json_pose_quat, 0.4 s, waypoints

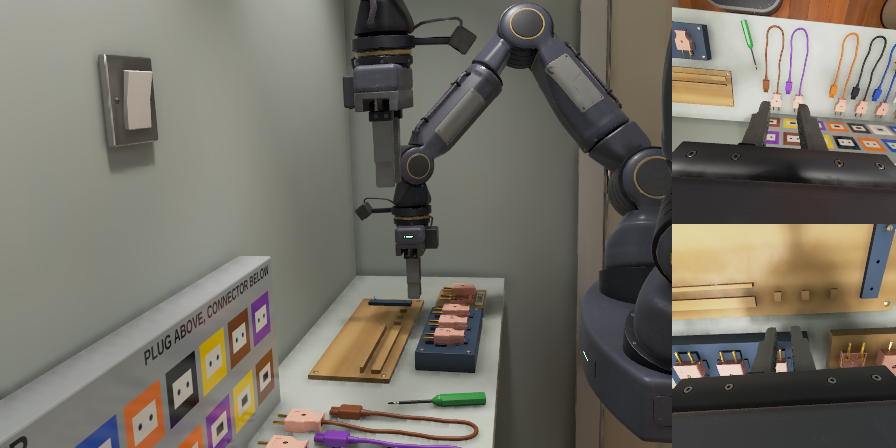R 450 -148 70, -1 3 -100, 3 -100 -3, 15. L 413 269 326, -1 0 -100, 0 100 0, 30. Base. Camera 269 1054 417, 25 -95 -18, -97 -25 -5
{"right": {"position": [0.450, -0.148, 0.070], "rotation": [0.016, -1.000, -0.015, 0.006], "gripper": 0.015}, "left": {"position": [0.413, 0.269, 0.326], "rotation": [0.003, 0.000, -1.000, 0.002], "gripper": 0.030}, "base": [0.000, 0.000, 0.000]}

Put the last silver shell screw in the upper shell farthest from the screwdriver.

{"right": {"position": [0.539, -0.248, 0.063], "rotation": [0.004, -1.000, -0.003, -0.001]}, "left": {"position": [0.413, 0.269, 0.327]}}
